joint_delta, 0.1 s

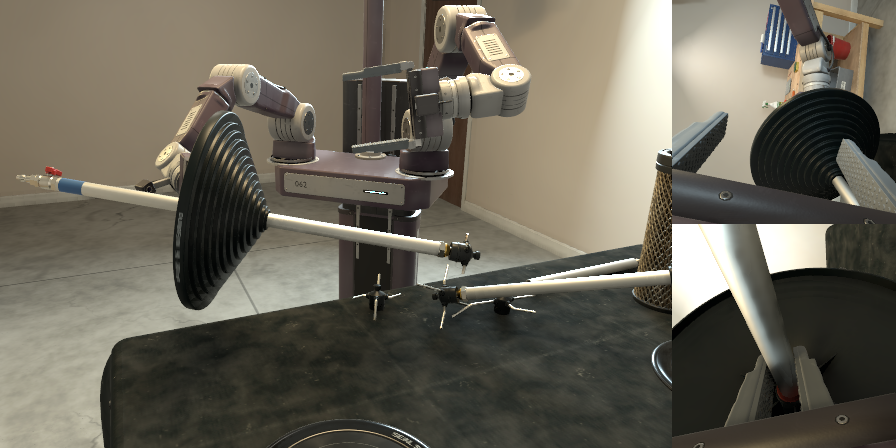R joints 0 60 70 113 57 129, 706 14 218, 63 77 -10, 1 -14 -99, 22. L joints 33 30 91 78 94 -34, 506 169 355, 39 -91 -14, -3 14 -99, 110. Torso joints 720. Camera 1355 500 465, -87 -37 -32, -40 92 0

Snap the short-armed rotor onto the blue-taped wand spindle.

R445521445502455515478 L500499502500501499500
